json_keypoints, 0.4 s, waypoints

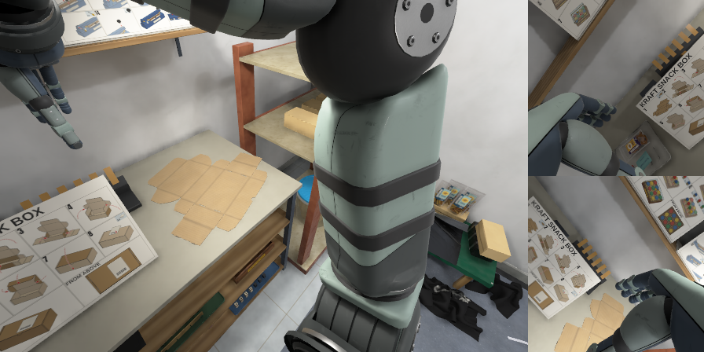R 461 -88 546, 0 0 -100, 100 0 0, 81, tips 13 -10 103, 18 89 104, 3 90 105, -11 90 102. L 518 254 534, 0 0 -100, -100 0 0, 81, tips 13 10 103, 18 -89 104, 3 -89 105, -11 -90 102. Base. Head -50 42. Camera 108 -60 689, 48 -57 -67, -76 -64 0
{"right": {"points": [461.6, -87.4, 665.9, 411.0, -87.6, 546.0, 511.6, -87.6, 545.7], "thumb": [12.5, -10.3, 103.3], "index": [17.8, 89.0, 104.3], "middle": [3.3, 89.6, 105.3], "ring": [-10.6, 89.9, 102.2]}, "left": {"points": [517.9, 254.3, 654.1, 467.3, 254.2, 534.2, 567.9, 254.1, 533.9], "thumb": [12.6, 10.3, 103.3], "index": [17.7, -89.0, 104.3], "middle": [3.4, -89.5, 105.3], "ring": [-10.5, -90.1, 102.1]}, "base": [0.0, 0.0, 0.000], "head": [-0.871, 0.733]}

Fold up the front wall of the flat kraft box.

{"right": {"points": [460.0, -87.0, 666.4, 409.6, -87.1, 546.4, 510.2, -87.1, 546.3]}, "left": {"points": [516.5, 254.6, 654.7, 466.1, 254.5, 534.8, 566.7, 254.5, 534.7]}, "base": [35.3, -101.4, -0.015]}
